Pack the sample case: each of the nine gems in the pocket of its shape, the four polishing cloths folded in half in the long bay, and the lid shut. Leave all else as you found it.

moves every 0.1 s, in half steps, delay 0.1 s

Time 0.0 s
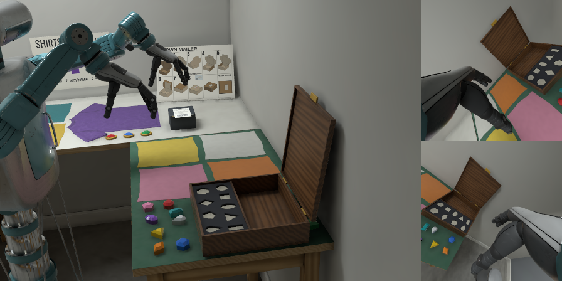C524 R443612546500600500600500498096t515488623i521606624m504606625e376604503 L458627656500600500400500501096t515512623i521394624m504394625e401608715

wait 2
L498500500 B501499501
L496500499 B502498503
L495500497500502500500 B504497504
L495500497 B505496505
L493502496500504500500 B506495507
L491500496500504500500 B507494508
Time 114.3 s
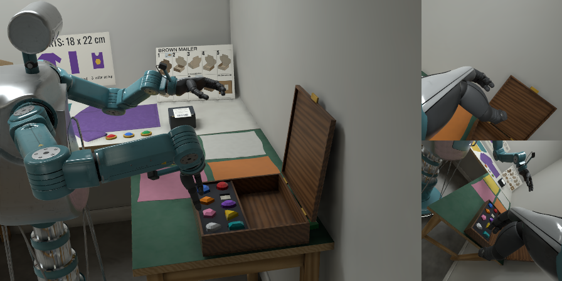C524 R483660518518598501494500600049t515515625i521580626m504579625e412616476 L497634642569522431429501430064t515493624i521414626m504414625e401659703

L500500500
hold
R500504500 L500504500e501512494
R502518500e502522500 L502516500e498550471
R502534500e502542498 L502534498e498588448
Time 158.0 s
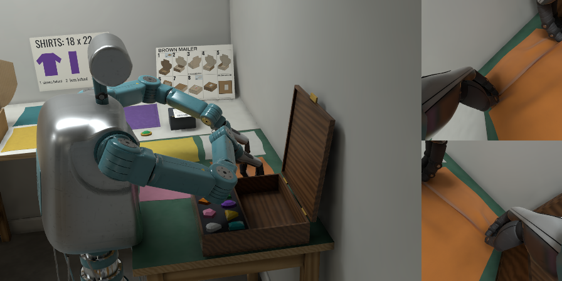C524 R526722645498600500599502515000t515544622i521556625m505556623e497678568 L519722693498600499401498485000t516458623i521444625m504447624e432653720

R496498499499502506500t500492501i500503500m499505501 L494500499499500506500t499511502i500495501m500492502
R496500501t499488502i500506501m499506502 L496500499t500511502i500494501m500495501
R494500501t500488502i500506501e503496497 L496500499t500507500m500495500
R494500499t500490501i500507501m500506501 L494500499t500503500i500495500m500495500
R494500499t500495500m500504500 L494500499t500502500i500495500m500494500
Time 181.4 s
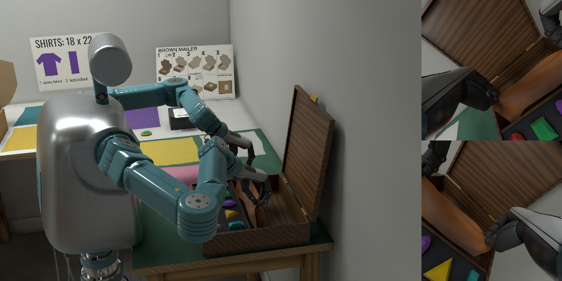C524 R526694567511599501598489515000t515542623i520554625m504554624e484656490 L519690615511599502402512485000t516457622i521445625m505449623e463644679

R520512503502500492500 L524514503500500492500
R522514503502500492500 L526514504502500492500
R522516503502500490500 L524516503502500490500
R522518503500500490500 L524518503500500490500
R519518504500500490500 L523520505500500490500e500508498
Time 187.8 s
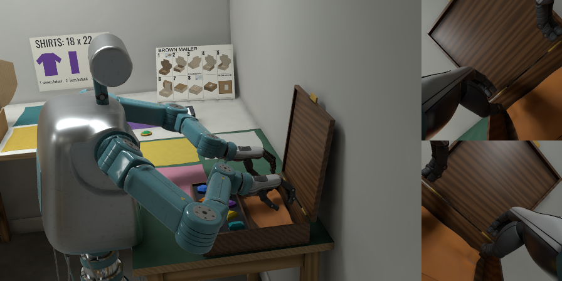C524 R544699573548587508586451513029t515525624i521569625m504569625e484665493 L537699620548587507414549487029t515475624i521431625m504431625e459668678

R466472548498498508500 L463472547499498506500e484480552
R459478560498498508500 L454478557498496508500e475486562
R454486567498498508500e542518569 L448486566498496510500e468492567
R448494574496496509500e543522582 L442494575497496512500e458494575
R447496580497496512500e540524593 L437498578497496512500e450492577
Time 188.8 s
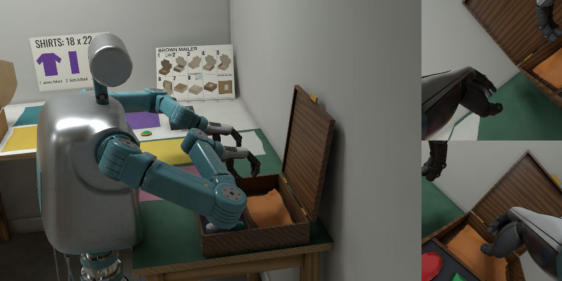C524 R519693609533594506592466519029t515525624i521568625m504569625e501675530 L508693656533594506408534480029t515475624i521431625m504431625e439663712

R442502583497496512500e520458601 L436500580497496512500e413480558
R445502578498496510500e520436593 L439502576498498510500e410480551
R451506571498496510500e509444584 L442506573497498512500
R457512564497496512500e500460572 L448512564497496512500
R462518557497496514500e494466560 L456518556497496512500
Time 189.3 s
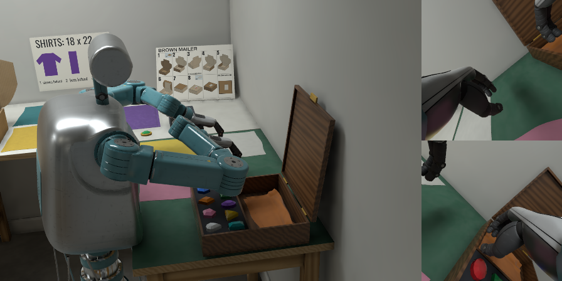C524 R505694629524597505594476523029t515525624i521568625m504569625e505666556 L492694676524597504406524477029t515475624i521431625m504431625e416658727

R466524550497496514500e495466550 L462526549499496514500
R469528546497496514500e494466544 L465528545497496514500
R469530544497496512500e493468541 L467530544497496512500
R471530545499496512500e489482540 L467530544497496512500
R471530545499496512500e485500538 L465530543497496514500
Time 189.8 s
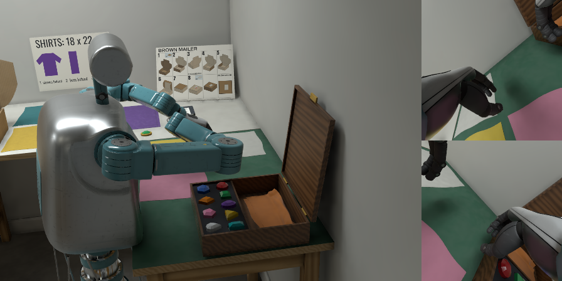C524 R496701642513599502595487527029t515525624i521568625m504569625e503657570 L482701688513599503405513473029t515475624i521431625m504431625e400655731

R471528545497496514500 L465530543497496514500
R472526541497494512500 L470526540497496512500
R476522533498496510500 L474524533498496510500
R484516523501498506500 L482516523
R491510514501498504500 L489510514499498504500
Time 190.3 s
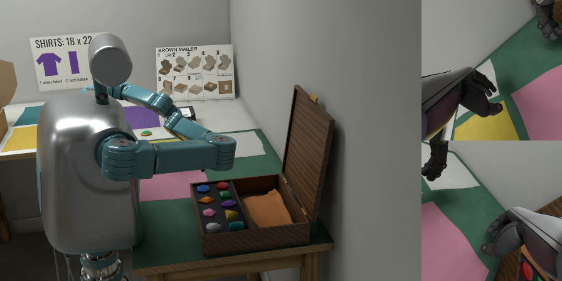C524 R489708652503600500595497530029t515525624i521568625m504569625e499659579 L474708698502600500405502470029t515475624i521431625m504431625e389653732

R494504507 L494504507
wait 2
L500500500
hold
B496502497
B485506487
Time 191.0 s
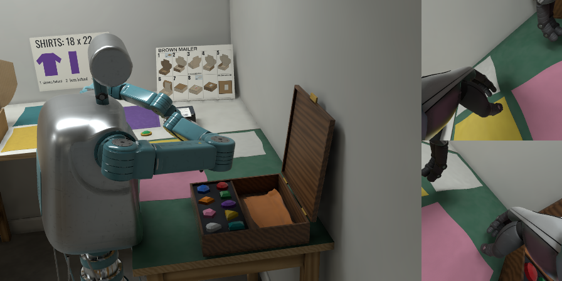C524 R488709654501600501595498531029t515525624i521568625m504569625e498660581 L473709699501600500405501469029t515475624i521431625m504431625e387653732

B471511474
B459516463
B451520456
R500500502 B449521454
B453519457
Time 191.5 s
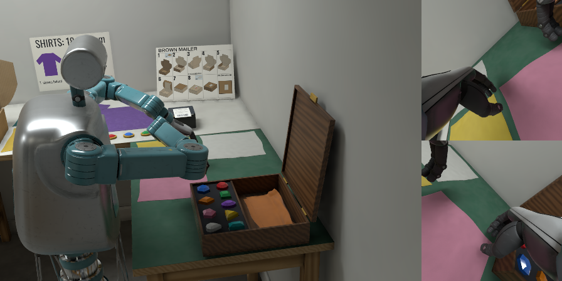C524 R473709642501600501598498519029t515525624i521568625m504569625e478660570 L464709690501600500402501481029t515475624i521431625m504431625e384653733

B463515465
B476510477
B490504490
hold
hold
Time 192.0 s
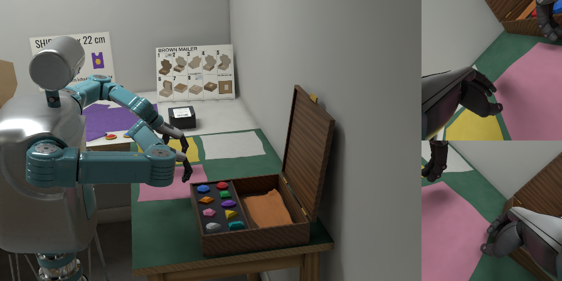C524 R461709636502600501599498510029t515525624i521568625m504569625e456660562 L457709683501600500400501490029t515475624i521431625m504431625e381653734

hold
hold
hold
hold
R498502500 L498502500
R496506499 L496506499
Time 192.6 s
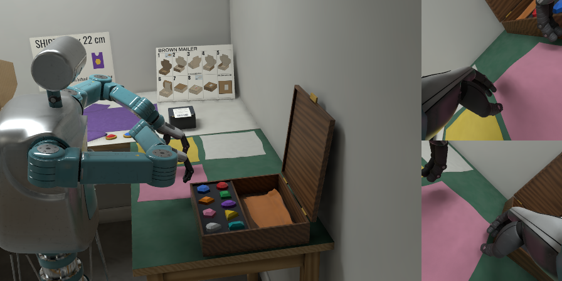C524 R462709635502600501599498510029t515525624i521568625m504569625e457660562 L457709683501600500400501490029t515475624i521431625m504431625e381653734

R490512500 L492512500
R488518499 L488518499
R484524498 L484522498
R482526498 L482526498
R482528498 L484528498
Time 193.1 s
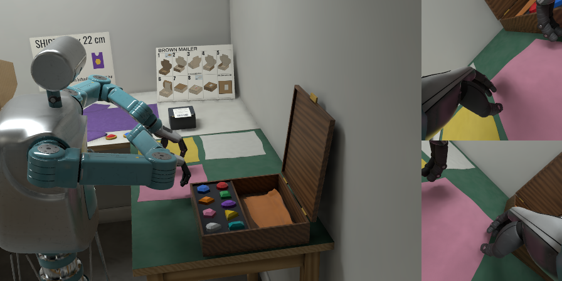C524 R459713635502600501599498510029t515525624i521568625m504569625e456662562 L454713683501600500400501490029t515475624i521431625m504431625e379653734

R486528499 L486528499
R490526500 L490526500
R492524498e494522501 L494524501
R496518499e492524498 L498518502
R500512500e492522498 L500512500
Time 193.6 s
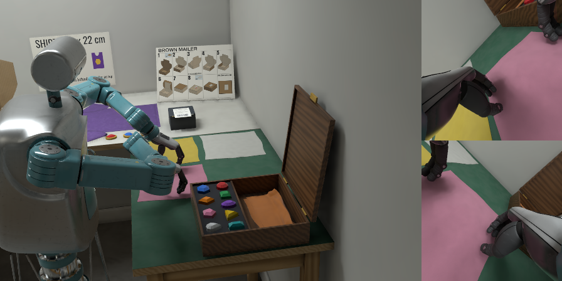C524 R456720635502600500599498510029t515525624i521568625m504569625e454669563 L452720683501600500401501490029t515475624i521431625m504431625e378655734

R500508500 L500510498
R500510500 L500510500
R500510500 L500508500
R500508500e494516499 L500508500
R500506500e494516499
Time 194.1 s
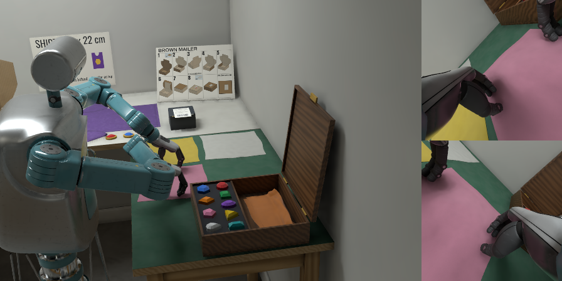C524 R456722635502600501599498510029t515525624i521568625m504569625e453671562 L452722683501600500400501490029t515475624i521431625m504431625e378656734

Lt501500500
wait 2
Ri500499500 Lt501498500i500501500m500501500
Rt501506499i500495499m500498499 Lt501493499i500505499m500503499
Rt501513497i500491498m500496499 Lt502487497i500508498m500504499
Rt502517496i499489497m500494498 Lt502485497i500509498m500505499
Rt501515496 Lt502488497i500505499
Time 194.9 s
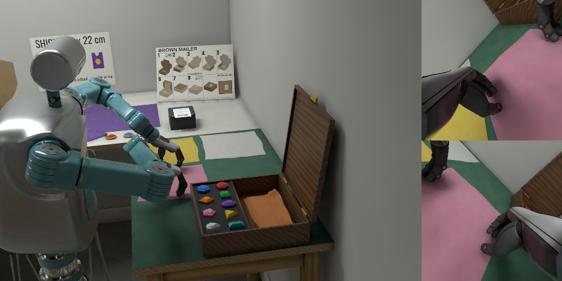C524 R456722635501600501599499510023t515527624i521564625m504567624e453672562 L451722683501600500400501490023t514473624i521435624m504434625e378656733

Rt501506499i500497500m500497500 Lt500496499
Rt500498501i500501501 Lt499502501i500499501
hold
Rm500498501 Lm500502500
R500502500500500502500t500502500i500498500m500497500 Lt500496499i500503500m500504500
Lt501494498i500504499
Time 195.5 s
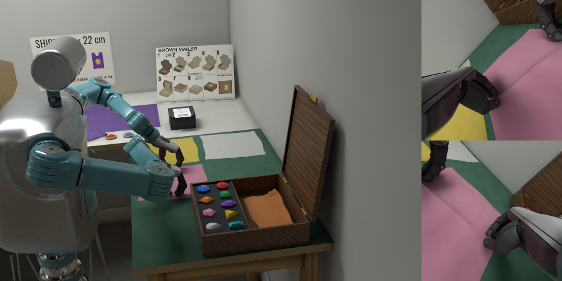C524 R456722635502600501599498510007t516538622i520558624m504563624e453672562 L452722683502600500400502490010t516464623i521440624m504436624e378656733

Rt500509498i500494498m500495499 Lt501489497i500507498m501506499
Rt500509497i500493498m500494499 Lt501490497i500507498m501506499
Rt500509497i500494498 Lt501491497i500506498m500506498
Ri500494498m500495499 Lt501491497i499507498
R498502500t501507498i500494498 Lm500504499
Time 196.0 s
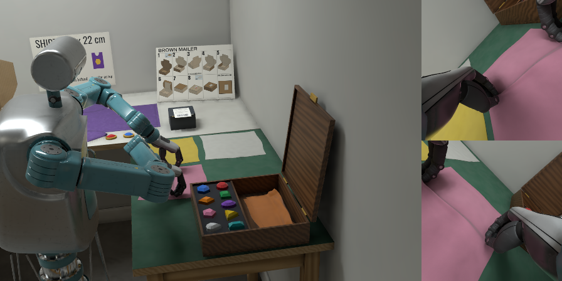C524 R456722635501600500599499510000t516544620i521554623m504558624e453672562 L452722683501600500400501490000t517457621i521444624m504443623e378656733

Ri500493498m501496499
Rt501508497 Lt501490496i500509497
Ri499492497m500497499 Lm500503499
Rt501508497m500498500 Lt501489496
hold
Rt500495504i500500502m500500503 Li499509497
Rm500499503 Li499510497
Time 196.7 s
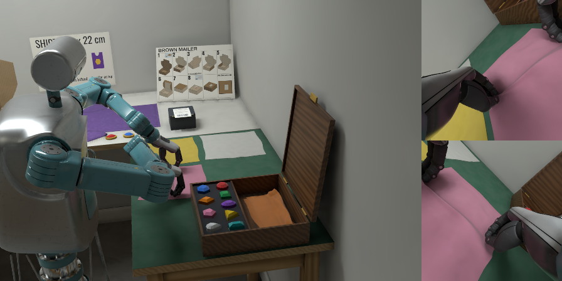C524 R456722635501600501599499510000t515545621i521554624m504553623e453673562 L452722683501600500400501490000t517457622i521443624m504445623e378656733

Rt500498503i500499502
Rt500502501i500496500m500496500 Lt501488495m500502499
Rt500504500i500495499m500495500
R500504500t500505500i500494499
R498498500498500500500t500505499i500497499m500499499 Lm500502500
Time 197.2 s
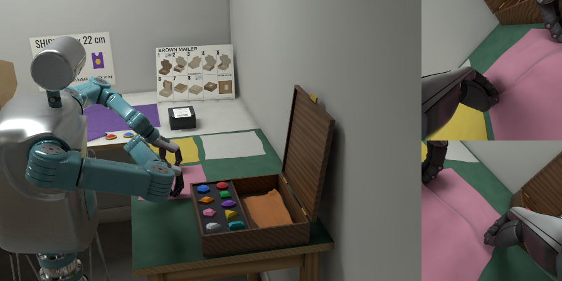C524 R456722635501600501599499510000t515542625i521552626m504551626e453672562 L452722683502600500400501490000t517458622i521444624m504446623e378656733

R498492500498500498500t501507497i500495498m500498498
R500488500501500494500t500503498i500497499m500502499 Li499510496
R502490500501500494500t500500499i500498499 Lm501502499
R504494501t500493500i500508501m500508501
Rt500497500i499502499m500503500 Lt501487495
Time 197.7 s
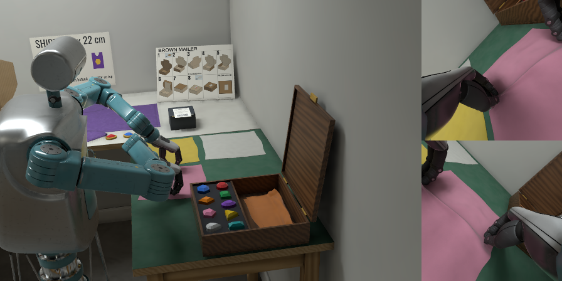C524 R456720635504600500599496510000t515542625i522552626m504551625e453671563 L452722683502600500400501490000t516458622i520444624m504447623e378656733

R502498500t500493500i499506499m500507500
R502498500t500498500i500500499m500501500
R502500500t500493500i500506500m500507500
R502502500t500489500i500511500m500511500
Rt500486500i500514500m500514500 Li500511496
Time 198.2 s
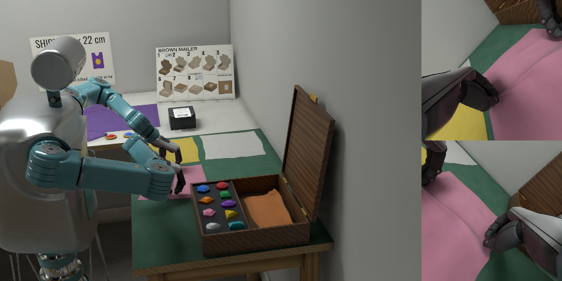C524 R457720635504600500599496510007t515536625i521558625m504558625e453671563 L452722683502600500400501490000t516457622i520444624m505446623e378656733

Rt500490500 Lm500503499
hold
hold
hold
hold
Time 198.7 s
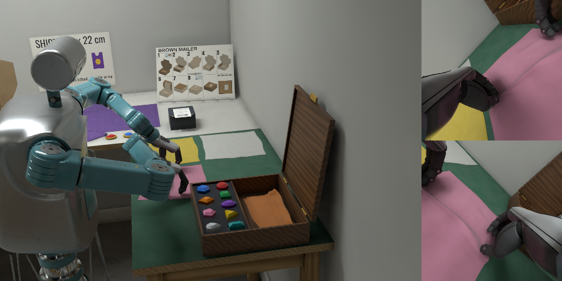C524 R457720635504600500599496510034t515523625i521572625m504572625e453671563 L452722683502600500400502490000t517458622i521444625m505447623e378656733

R500502500
hold
R500504500
R500506500
R500508500
R500508500
R500510500
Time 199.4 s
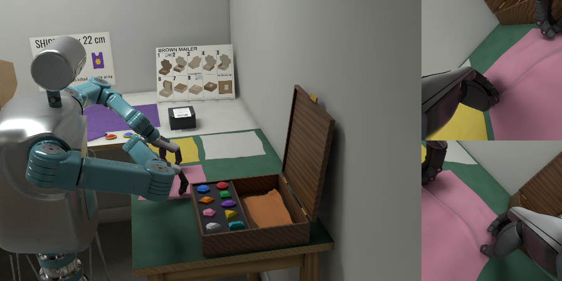C524 R457721635504600500599496510034t515523625i521572625m504572625e453672562 L452722683502600500400502490000t517458622i521444625m505447623e378656733

R500510500e494514499
R500508500
R502508500
R502508500t501501500
Rt501506499i500497499m500498499
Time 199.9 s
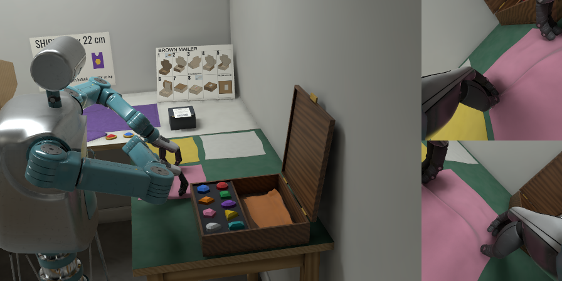C524 R457722635504600500599496510034t514523624i521572625m504572625e452674562 L452722683502600500401502490000t517457622i521444625m505447623e378656733

Rt502512498i500493499m500496499
Rt502517496i499490498m500495499
R504508499500502498500t502517496m500496499
R504506499i500495499m500497499
Rt500490503i501506502m500502501
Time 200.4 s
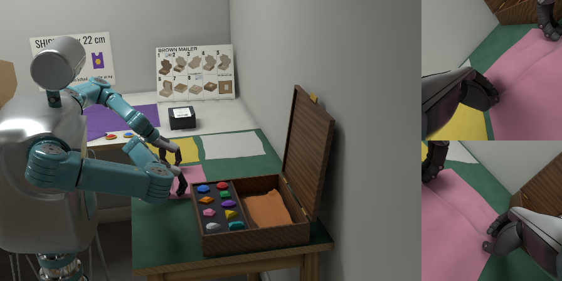C524 R456722635504600500599496510016t515534622i520563623m504567624e452674562 L452722683502600500400502490000t517457622i521444625m505447623e378656733

Rt499483504m500503502
Rt499480504i500508502m500504502
Rt499481503m500502501
Rt499491502i500499500m500498500
Rt500499501m500498500
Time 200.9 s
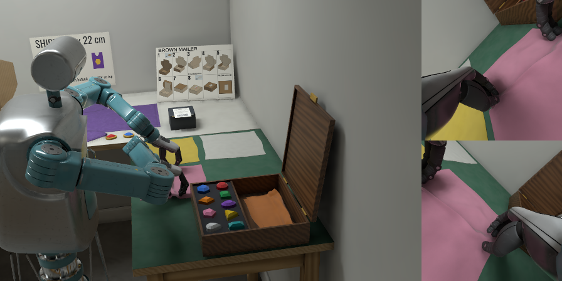C524 R457722635505600501599495509025t516529623i521569625m504569625e452674562 L452722683502600500400501490000t517458622i521444625m505447623e378656733

Rt500505499i500495499m500497499
Rt500509498i500494498m500497499
Rt500506499i500495499m500498499
R502506500t501506499
Rt501511497i499495499m500497499
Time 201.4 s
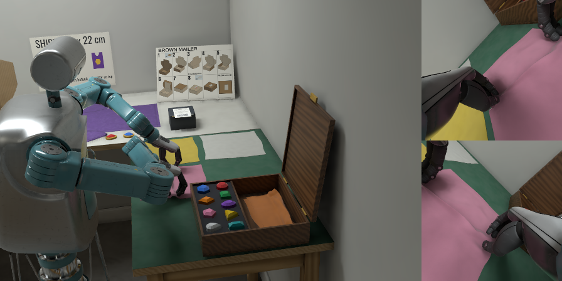C524 R456722635504600501599496510017t515532623i521563624m504566625e452674562 L451722683502600500401502490000t517457622i521444625m505447623e378656733

Rt502515496i499493498m500496499
Rt502515495i500493498m500495499
Ri500494498m500496499
Rt500506498i500495499
Rt500506498m500497500
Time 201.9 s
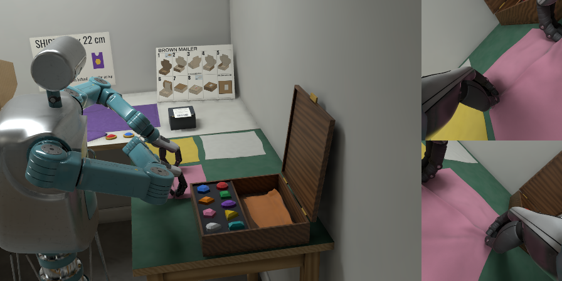C524 R457723635505600501599495509001t516544620i521557623m504561623e452674562 L452722683502600500400501490000t517457622i521444625m505447623e378656733

Rt500507498i500494499m500497500
Rt501508497i500493498m500497499
Rt501509497m500496499
Ri499492497
hold
Rt501509496m500498500
Rt501510496i500491497
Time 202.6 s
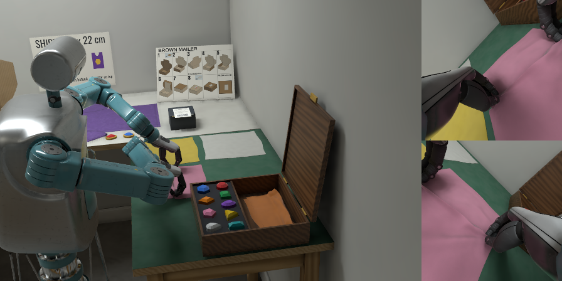C524 R457723635505600501599495509000t516544621i520557624m504556623e452674562 L452722683502600500400502490000t517457622i521444625m505447623e378656733

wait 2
Rm500498499
R500502500
R500500500 L500500500
R502494500 L500496500500500498500
R502488500500498502500 L500490500
R502482500i499491497 L502484500500500498500
R502478500 L504476501500500498500
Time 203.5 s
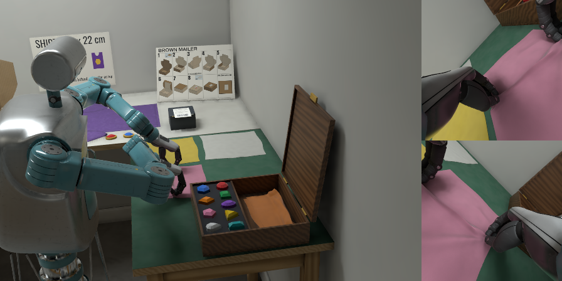C524 R457721635504600500599496510000t516544621i521557624m504556623e452673562 L452721683502600500401502490000t517458622i521444625m505447623e378656734

R506472501 L506472501501498496500
R510466500500498498500t501511496 L510468502501498496500
R512464501501498496500 L512466501501500496500
R514462501501500496500i500490497 L512462501501500496500
R514462501501500496500m500498500 L512460501501500494500
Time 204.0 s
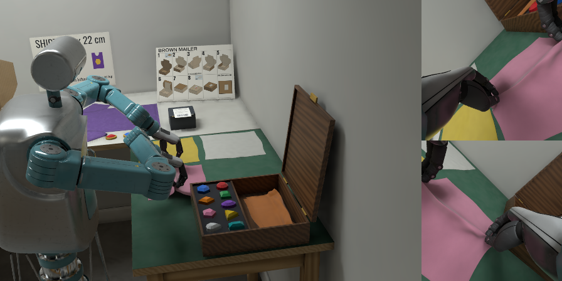C524 R459713635506600501599494511000t516545622i521557624m504556623e454670562 L454713683506600501401506489000t517457622i521444625m505447623e377654734

R514462501499500496500e510466502 L514460501
R518460502499500494500t501511495i499490496e514452503 L516460502501500494500
R519460504501500494500t501512495i499490496m500497499e512452501 L520460503499498494500
R528458504502500492500e511462498 L526458504500498492500
R536456504500498490500e509462496 L534456504502500490500t500487495
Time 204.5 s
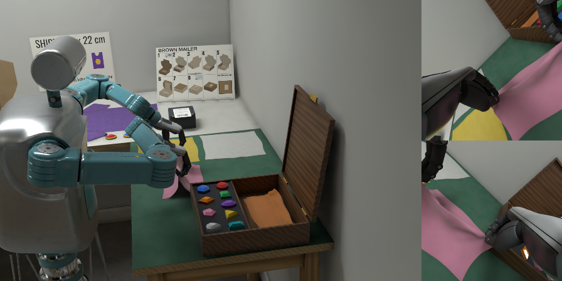C524 R464702636510599501599490511000t516545622i521556625m504555623e456661562 L458702684511599501401511488000t517457622i521444625m505447623e378652734

R544456504501498488500i499489496e510448494 L542454506503500488500
R550454505503498486500e508448494 L548454507501498486500
R552452506503500486500e506458493 L550454505501498486500t500487495i499512496
R554454508501500486500e505468495 L552454506501498486500
R554454506501498486500e503472495 L552454506501500486500m500503499
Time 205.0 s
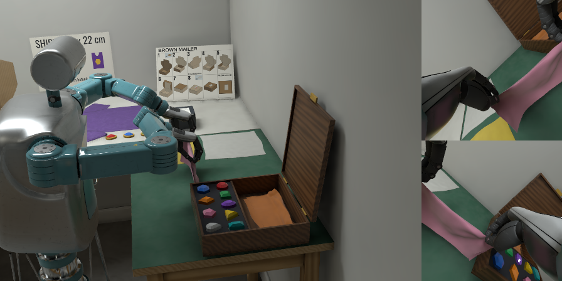C524 R477690637521598503597478512000t516544622i522556625m504554623e458649561 L471690685522598503403522488000t517457623i521444625m505447623e383651733

R554456504501498486500e504476493 L554456506504500484500t500486494i499512495
R559458501503500486500e502478490 L555458500504498484500e535494490
R564466500503500486500e503482488 L560464497501498486500
R566468497503498486500e503494486 L564468496501498488500
R567472495503498486500 L565474494503500488500
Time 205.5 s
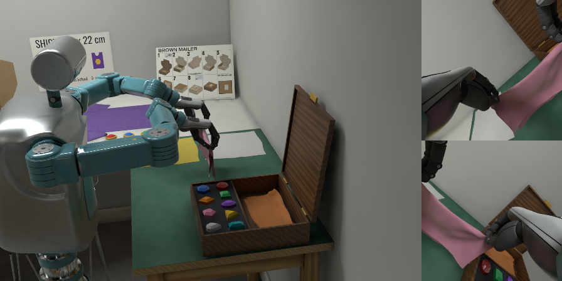C524 R493679638533594504593467512000t516544622i522556625m504554623e459643559 L486679686534594504407534487000t517457623i522444625m505448624e392650731

R569472493503498488500 L567472493503500486500
R570474491503498488500 L567472493503498486500
R568474489503498488500 L566474489501498488500
R564478482501500488500 L562478481500500490500
R556482470500500490500 L554482469502500490500
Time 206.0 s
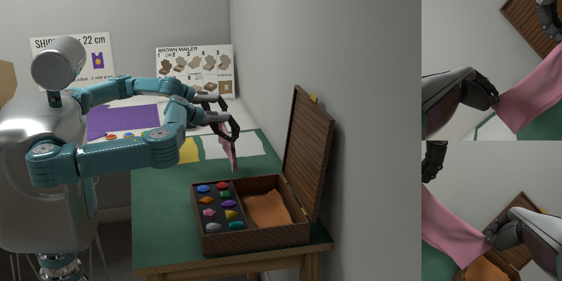C524 R511672635543590507589457513000t516544622i522556625m504554623e460642556 L504672683543590506411544487000t517457623i522444625m505448624e405651725

R547490455502500492500e507494459 L547488457502498492500e551498467
R540494442 L540494442
R534498432 L534496432501500496500
R531498427500500498500 L529500427
R530500425 L530502425
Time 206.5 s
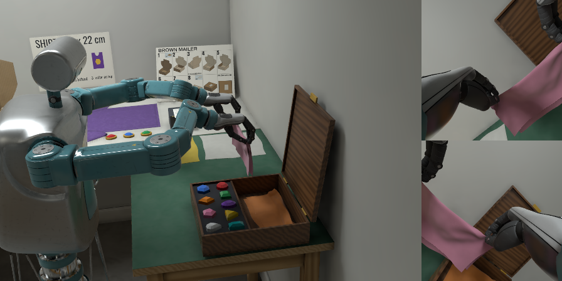C524 R522670621547588507587453513000t516544622i522556625m504554623e461641544 L515670669547588507413548487000t517457623i522444625m505448624e418651715

R530502425e497498434 L530500425e549498446
R532502425e494496435 L530500425500500498500e546496443
R531500427500500498500e492500439 L529500427e543496440
R529500427e489504440 L529500427500500498500e541498438
R529500427e487502442 L532498425e538498435
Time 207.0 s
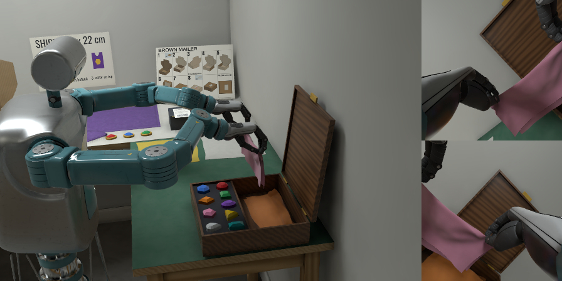C524 R530670602548587507586451513000t516544622i522556625m504554623e460642527 L523670650548587508414549487000t517457623i522444625m505448624e431652701

R532500425e486502443 L532500425500500498500e534500432
R531500427500500498500e485502449 L531500427e530498433
R530502433e486504456 L528502433e525496434
R530504441e486504464 L528504439500502498500e521498437
R530506449e490504473 L528506449e515498444
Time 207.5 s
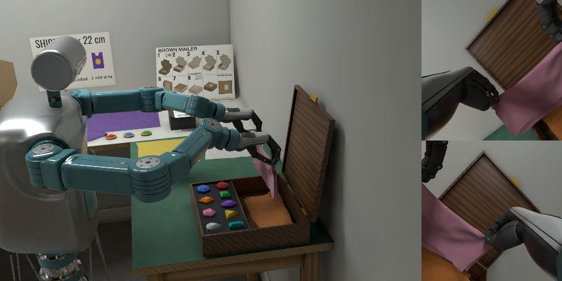C524 R538670583549587507586450513000t516544622i522556625m504554623e456643513 L530670631549587508414549487000t517457623i522444625m505448624e439651683

R528508457e490504479 L528510457
R527510463e495504487 L529510464
R528512469 L528510469
R527516473 L525514473
R523518479 L523516481
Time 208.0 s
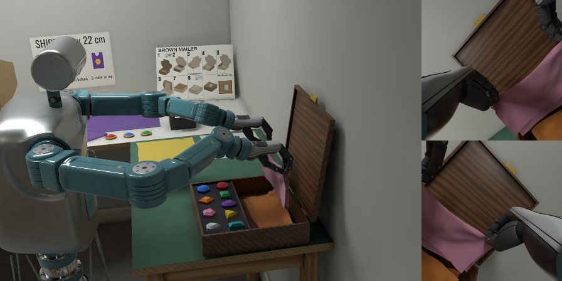C524 R546673572549587507586451513000t516544622i522556625m504554623e454644509 L538673620549587508414550488000t517457623i522444625m505448624e443651666

R522522486 L521522488
R518524494 L518524494
R514524501 L515526499e502502484
R510520502 L510522500e500496490
R506514501 L506512501e501494494
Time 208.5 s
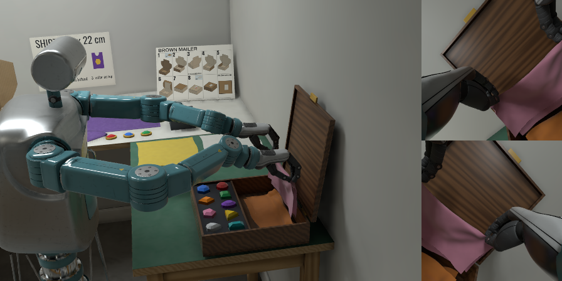C524 R550679570549587507586451513000t516544622i522556625m504554623e455647510 L543678618549587508414550488000t517457623i522444625m505448624e443652661

R504506501 L504506501e500496498
R502504500
hold
L500500500
hold
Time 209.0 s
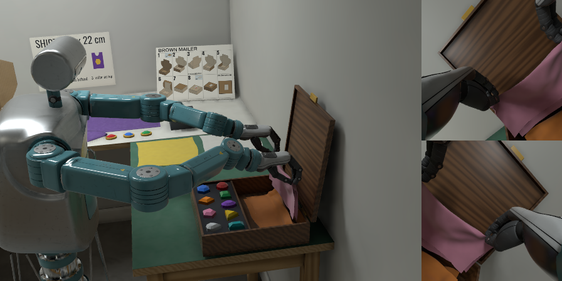C524 R551680571549587507586450513000t516544622i522556625m504554623e455648511 L543680618550587508414550488000t517457623i522444625m505448624e443651660

hold
hold
R500502500 L500502500
R502504498 L502504500
R502510498 L502510498
